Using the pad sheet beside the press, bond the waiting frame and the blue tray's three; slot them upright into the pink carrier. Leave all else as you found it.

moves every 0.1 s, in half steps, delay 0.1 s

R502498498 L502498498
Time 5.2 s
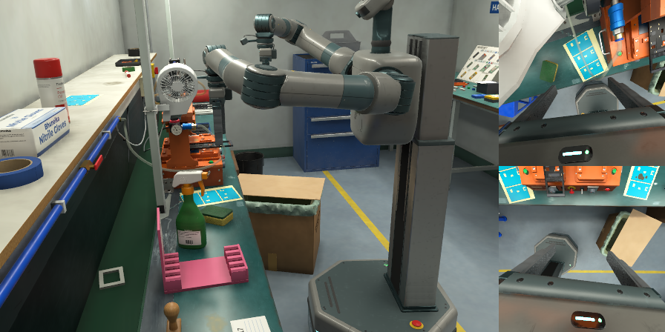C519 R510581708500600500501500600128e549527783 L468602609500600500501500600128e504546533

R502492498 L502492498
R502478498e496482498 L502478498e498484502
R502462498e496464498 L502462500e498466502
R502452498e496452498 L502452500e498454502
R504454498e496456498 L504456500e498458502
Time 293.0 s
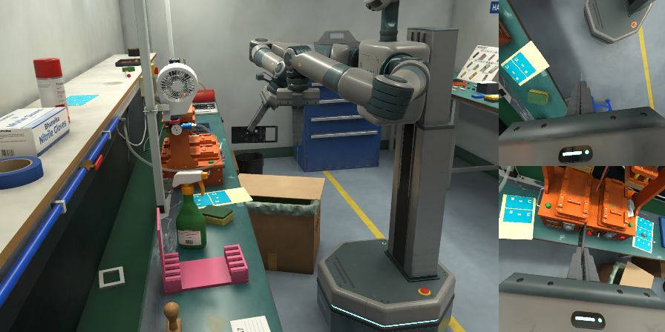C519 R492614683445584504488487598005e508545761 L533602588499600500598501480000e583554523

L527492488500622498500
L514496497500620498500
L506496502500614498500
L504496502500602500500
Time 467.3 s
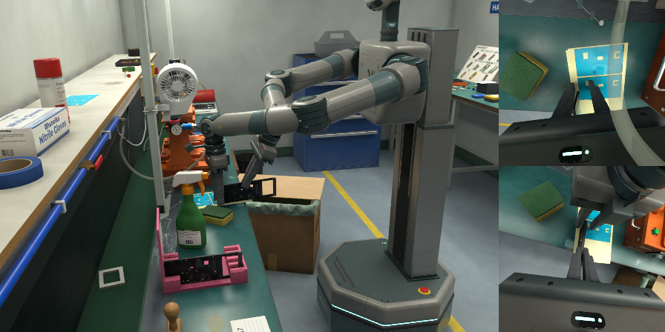C519 R487643605455589506476481595005e522570685 L465656602502600498468502595035e538573566

R498486506
R498486506
R498486506
R498488504
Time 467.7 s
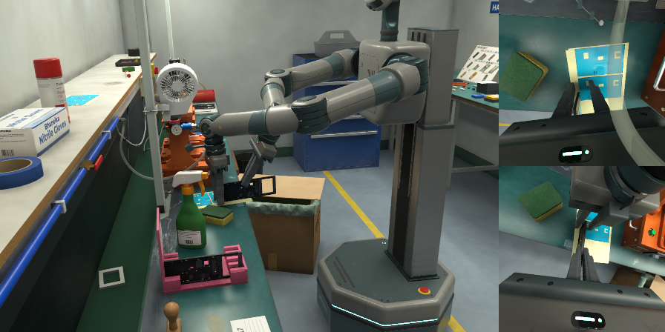C519 R487642606455589507476480595005e522569685 L465656602502600498468502595035e538573566

R498492504
hold
hold
hold
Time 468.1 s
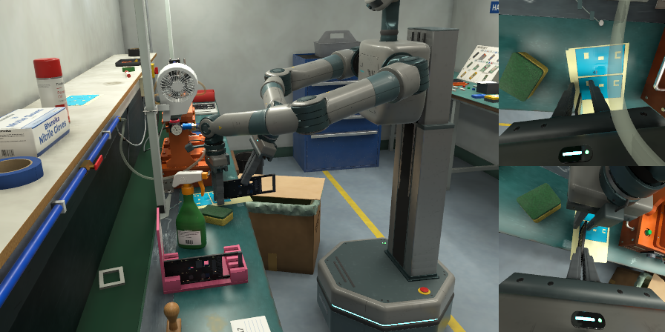C519 R486640606455589508476480595005e522568685 L465656602502600498468502595035e538573566

hold
hold
hold
hold
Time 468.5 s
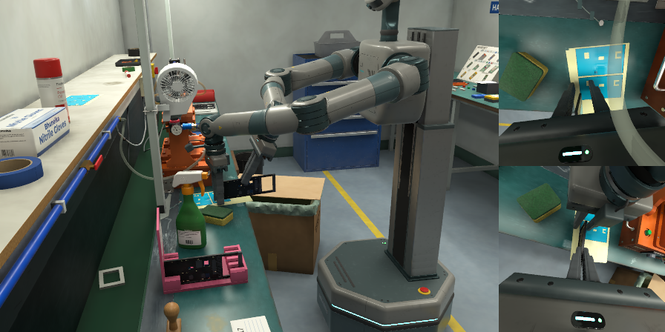C519 R486640606455589508476480595005e522568685 L465656602502600498468502595035e538573566

hold
hold
hold
hold
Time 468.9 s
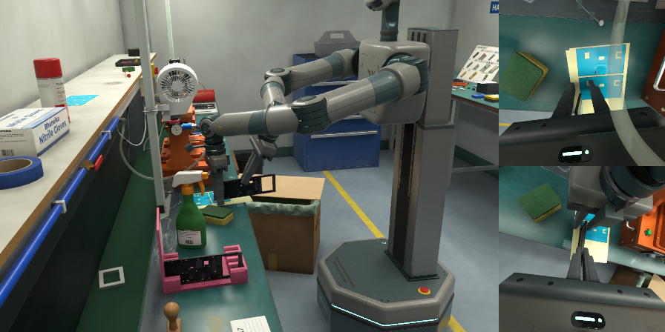C519 R486640606455589508476480595005e522568685 L465656602502600498468502595035e538573566

hold
hold
hold
hold
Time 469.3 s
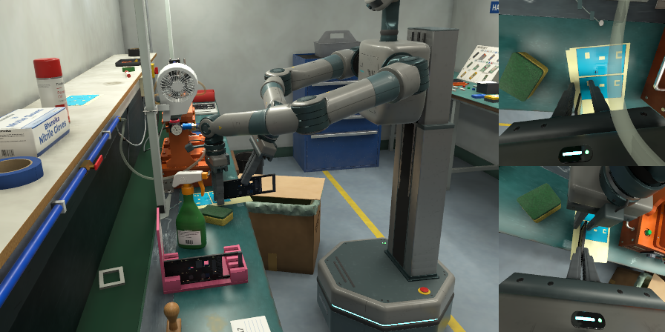C519 R486640606455589508476480595005e522568685 L465656602502600498468502595035e538573566

hold
hold
hold
hold
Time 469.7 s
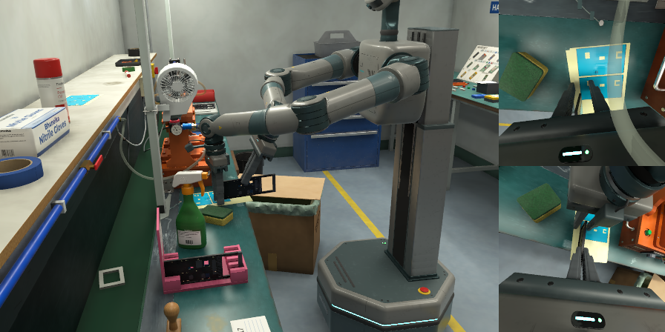C519 R486640606455589508476480595005e522568685 L465656602502600498468502595035e538573566

hold
hold
hold
hold
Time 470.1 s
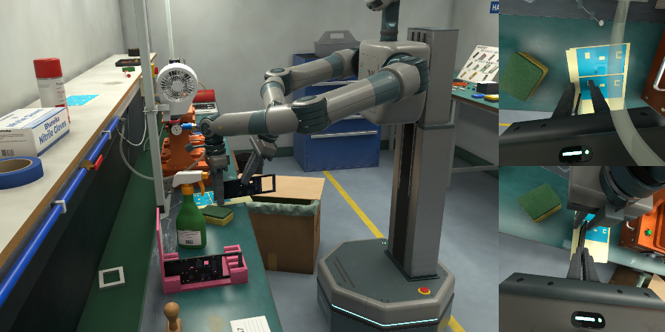C519 R486640606455589508476480595005e522568685 L465656602502600498468502595035e538573566

hold
hold
hold
hold
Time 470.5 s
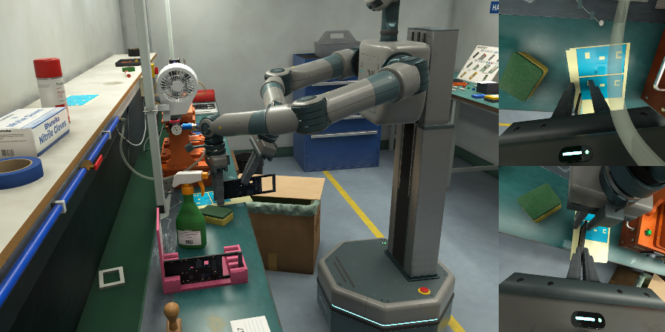C519 R486640606455589508476480595005e522568685 L465656602502600498468502595035e538573566

hold
hold
hold
hold
